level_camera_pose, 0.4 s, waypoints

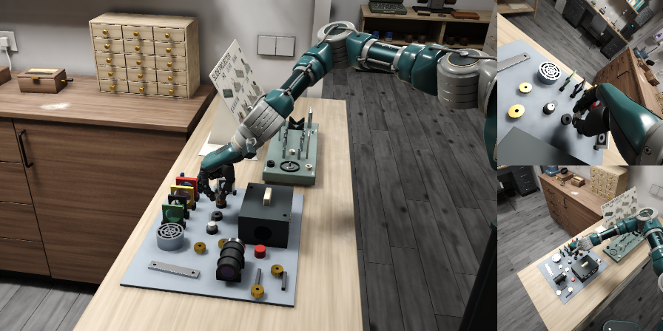R -64 617 954, 0 100 -1, -99 0 14, 9, tips 15 34 124, 23 56 125, 6 61 125, -10 41 58, -21 40 53. Base. Camera 695, 1 49 87, 100 -2 0
R484654488500600499401500514009t500500500i500500500m500500500r500500500l500500500 B500500500

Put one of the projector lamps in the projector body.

R495642495500600499402500483000t501513495i499493497m500492497r499501498l500501499
